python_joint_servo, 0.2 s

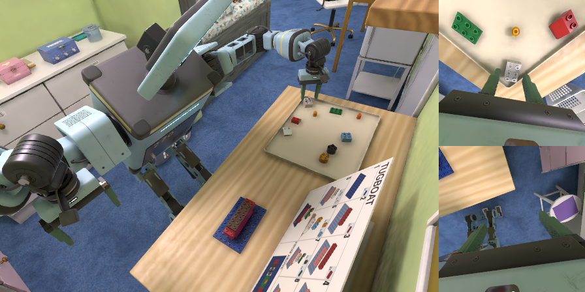R joints 48 102 25 131 125 -109 48, 301 -378 224, 0 0 -100, 0 -100 0, 110. L joints 145 97 -104 110 -90 96 -37, 381 542 51, 1 -1 -100, -77 -64 0, 47. Torso joints 283. Base. Camera 743 -357 718, -52 47 -71, 75 66 -11
right.servo_j([0.831, 1.773, 0.431, 2.290, 2.182, -1.899, 0.845])
right.gripper.move(0.110)
left.servo_j([2.533, 1.692, -1.810, 1.923, -1.563, 1.682, -0.640])
left.gripper.move(0.047)
torso.move(0.283)
base.move(0.000, 0.000, 0.000)

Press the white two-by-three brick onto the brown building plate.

left.servo_j([2.523, 1.696, -1.816, 1.928, -1.568, 1.668, -0.640])
